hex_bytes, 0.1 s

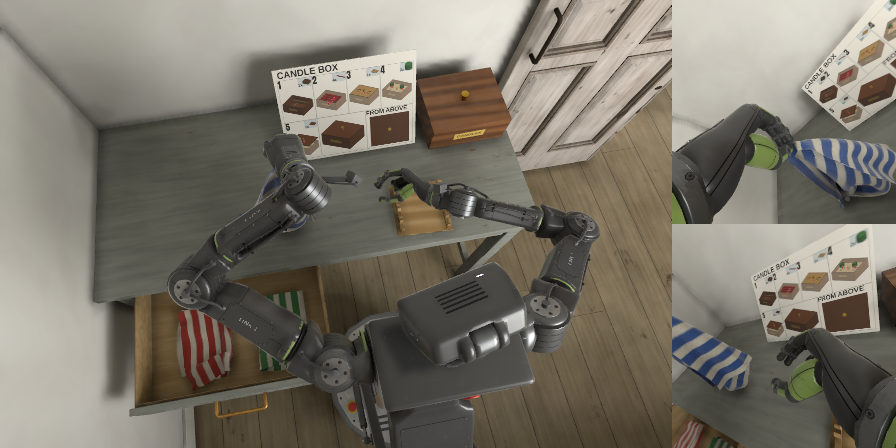R 109 1073 516, -87 46 -16, -18 0 98, 28, tips 15 26 124, 24 69 125, 6 69 125, -10 40 66, -21 39 59. L -128 832 474, -34 92 22, 16 29 -94, 0, tips 17 -43 122, 23 -57 125, 6 -55 124, -10 -43 56, -22 -41 51. Base. Camera 2052, -2 93 36, 100 2 0

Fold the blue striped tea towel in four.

800800800800800800B51800800800800800800800800800800800800800800800800800800800800800FFF800800800800800800800800800800800800800800800800800800
